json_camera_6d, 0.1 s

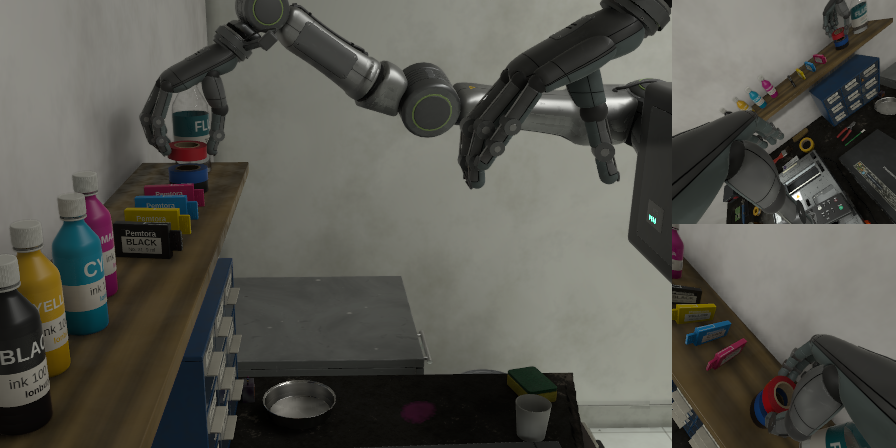R -236 -125 1214, -9 95 29, -94 2 -35, 56, tips 18 16 148, 25 89 150, 5 91 149, -15 84 145, -33 87 130. L 208 -55 778, 0 95 31, 100 0 -3, 114, tips 18 13 147, 25 -124 148, 5 -124 149, -15 -125 145, -33 -123 122. Camera 811, 0 -95 -31
{"right": {"position": [-0.236, -0.125, 1.214], "rotation": [0.337, 0.299, -0.893, -0.937, 0.016, -0.349], "gripper": 0.056, "thumb": [0.018, 0.016, 0.148], "index": [0.025, 0.089, 0.150], "middle": [0.005, 0.091, 0.149], "ring": [-0.015, 0.084, 0.145], "little": [-0.033, 0.087, 0.130]}, "left": {"position": [0.208, -0.055, 0.778], "rotation": [0.028, -0.307, 0.951, 1.000, 0.004, -0.028], "gripper": 0.114, "thumb": [0.018, 0.013, 0.147], "index": [0.025, -0.124, 0.148], "middle": [0.005, -0.124, 0.149], "ring": [-0.015, -0.125, 0.145], "little": [-0.033, -0.123, 0.122]}}

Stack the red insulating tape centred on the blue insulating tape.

{"right": {"position": [-0.238, -0.111, 1.221], "rotation": [0.315, 0.292, -0.903, -0.947, 0.030, -0.320], "gripper": 0.041, "thumb": [0.018, 0.022, 0.147], "index": [0.025, 0.087, 0.149], "middle": [0.005, 0.088, 0.149], "ring": [-0.015, 0.084, 0.145], "little": [-0.033, 0.087, 0.130]}, "left": {"position": [0.208, -0.056, 0.779], "rotation": [0.028, -0.306, 0.952, 1.000, 0.005, -0.028], "gripper": 0.114, "thumb": [0.018, 0.013, 0.147], "index": [0.025, -0.124, 0.148], "middle": [0.005, -0.124, 0.149], "ring": [-0.015, -0.125, 0.145], "little": [-0.033, -0.123, 0.122]}}
